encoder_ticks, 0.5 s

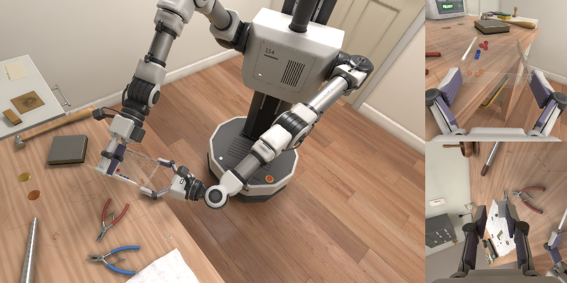R joints 136 6 88 -12 14 95, 797 -289 135, 88 2 -48, -48 -2 -88, 30. L joints 85 -23 17 95 -63 69, 707 -235 14, 7 -99 -7, -100 -8 2, 95. Torso joints 452. Camera 1018 47 694, -60 -19 -78, -41 91 10
3596,2118,3055,1907,2206,3130,30,3012,1788,2242,3127,1335,2828,95,452

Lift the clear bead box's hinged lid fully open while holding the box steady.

3643,2124,3198,1972,2338,3057,44,3010,1788,2239,3126,1332,2811,56,452
